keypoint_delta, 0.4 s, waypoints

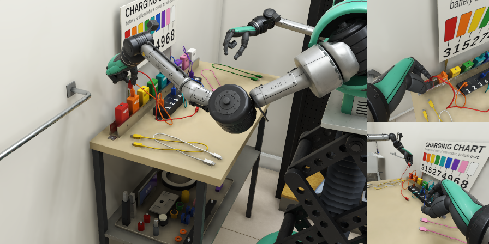R 201 582 1537, -31 78 -55, -90 -42 -10, 14, tips 15 26 125, 15 67 125, 7 44 74, -9 40 66, -22 39 59. L -145 565 1232, 22 90 38, 88 -1 -47, 1, tips 15 -35 124, 16 -58 126, 6 -45 62, -10 -44 56, -22 -42 51. Base. Camera 744, 2 50 87, 100 -4 0

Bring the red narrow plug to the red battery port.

R500500500504502501496499500t500501500i499501501m500500499r500500500l500500499 L472524480498481540504481531t501487496i502514495m500500500r500500500l501501500 B500500500
